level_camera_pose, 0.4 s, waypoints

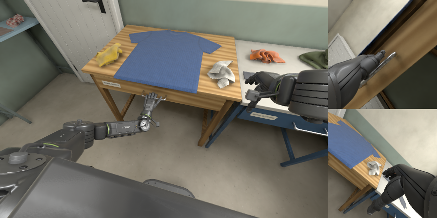R 260 289 261, 6 97 22, 25 -23 94, 81, tips 13 -10 103, 18 89 104, 3 90 105, -11 90 102, -24 88 86. L -57 624 511, 19 56 80, -15 83 -54, 0, tips 54 -80 67, 20 -71 89, 4 -71 93, -11 -70 89, -26 -59 74. Base. Head 14 54. Camera 640, 0 81 58, 100 0 0
R565572315506597522525477594081t500500500i500500500m500500500r500500500l500500500 L486656378519556580485583446000t500500500i500500500m500500500r500500500l500500500 B500500500 E500500

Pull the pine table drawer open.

R565572316505597522525477594081 L486659378521558579485582444000t499499499i500507498r500509498l500501503
